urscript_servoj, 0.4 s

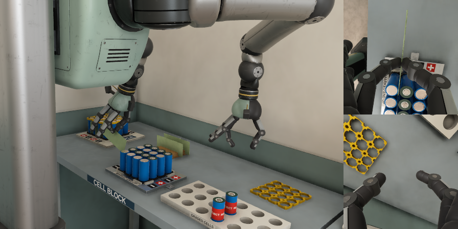R joints 96 30 -117 95 -66 4 30, 538 -173 152, -1 0 -100, -56 83 1, 47, tips 0 -33 145, 23 101 131, 0 32 147, -23 100 132. L joints 99 28 -127 127 -75 -8 2, 350 234 138, -6 30 -95, 100 -4 -8, 0, tips 0 9 144, 23 -77 145, 0 -5 146, -23 -83 143. Torso joints 891. Base. Camera -434 -713 511, 73 64 -25, 67 -74 5
servoj([1.6790, 0.5286, -2.0344, 1.6528, -1.1527, 0.0647, 0.5240]) # right
rq_move(161) # right
set_thumb([0.000, -0.033, 0.145]) # right
set_index([0.023, 0.101, 0.131]) # right
set_middle([0.000, 0.032, 0.147]) # right
set_ring([-0.023, 0.100, 0.132]) # right
servoj([1.7224, 0.4950, -2.2222, 2.2126, -1.3175, -0.1372, 0.0434]) # left
rq_move(255) # left
set_thumb([0.000, 0.009, 0.144]) # left
set_index([0.023, -0.077, 0.145]) # left
set_middle([0.000, -0.005, 0.146]) # left
set_ring([-0.023, -0.083, 0.143]) # left
set_torso([0.891])
set_base([0.000, 0.000, 0.0000])

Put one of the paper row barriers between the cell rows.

set_index([0.023, 0.103, 0.129]) # right
set_middle([0.000, 0.032, 0.146]) # right
set_ring([-0.023, 0.103, 0.128]) # right
servoj([1.6768, 0.3937, -2.1762, 2.1711, -1.3178, -0.1195, 0.1115]) # left
set_thumb([0.000, 0.002, 0.141]) # left
set_middle([0.000, 0.009, 0.140]) # left
set_ring([-0.023, -0.081, 0.144]) # left
